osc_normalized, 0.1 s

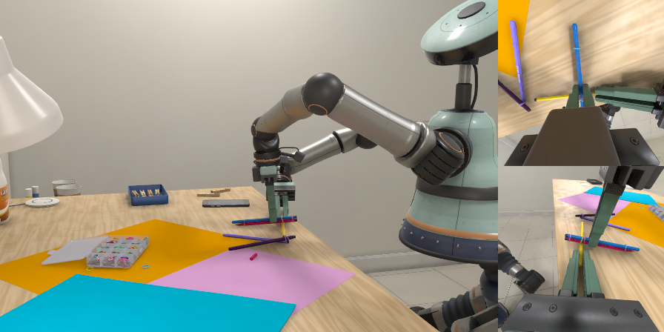R 443 194 15, -45 80 -40, 87 49 -1, 8. L 445 241 27, -9 -4 -99, 44 -90 -1, 7. Camera -229 1531 417, 49 -85 -17, -87 -50 0

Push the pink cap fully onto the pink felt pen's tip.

[0.000, 0.000, 0.000, 0.000, 0.000, 0.000, 0.99, 0.026, -0.012, 0.003, -0.007, -0.009, 0.023, 1.00]
